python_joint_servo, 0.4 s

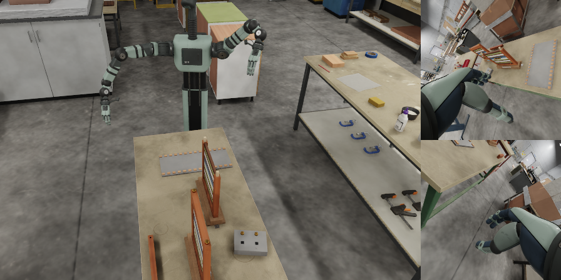R joints 104 62 -8 68 -32 -13 -60, 432 -566 102, 1 0 -100, 99 16 1, 42, tips 12 12 105, 20 67 106, 5 67 106, -8 34 55. L joints 158 39 29 66 56 -48 -78, 539 380 577, 0 0 -100, -94 33 0, 81, tips 13 10 103, 18 -89 104, 3 -89 105, -11 -90 102. Torso joints 809. Base. Camera 2335 193 1422, -79 -2 -61, -4 100 2
right.servo_j([1.822, 1.080, -0.146, 1.179, -0.563, -0.234, -1.041])
right.gripper.move(0.042)
right.move_thumb(0.012, 0.012, 0.105)
right.move_index(0.020, 0.067, 0.106)
right.move_middle(0.005, 0.067, 0.106)
right.move_ring(-0.008, 0.034, 0.055)
left.servo_j([2.751, 0.674, 0.501, 1.156, 0.974, -0.840, -1.353])
left.gripper.move(0.081)
left.move_thumb(0.013, 0.010, 0.103)
left.move_index(0.018, -0.089, 0.104)
left.move_middle(0.003, -0.089, 0.105)
left.move_ring(-0.011, -0.090, 0.102)
torso.move(0.809)
base.move(0.000, 0.000, 0.000)

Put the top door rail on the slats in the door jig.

right.servo_j([1.821, 1.078, -0.145, 1.179, -0.562, -0.233, -1.040])
right.gripper.move(0.043)
right.move_thumb(0.012, 0.013, 0.105)
left.servo_j([2.747, 0.673, 0.500, 1.152, 0.973, -0.842, -1.354])
base.move(0.018, -0.118, 0.101)
